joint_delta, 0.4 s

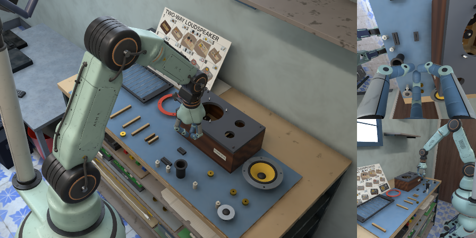R joints 1 16 115 1 40 34, 423 -9 158, 2 1 -100, 80 -59 1, 6, tips 0 -13 142, 9 5 141, -8 5 141. Torso joints 288. Base. Camera -233 -644 1115, 49 52 -70, 73 -68 0

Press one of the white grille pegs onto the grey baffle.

R485467591496451635523t500490504i510506506m489506506
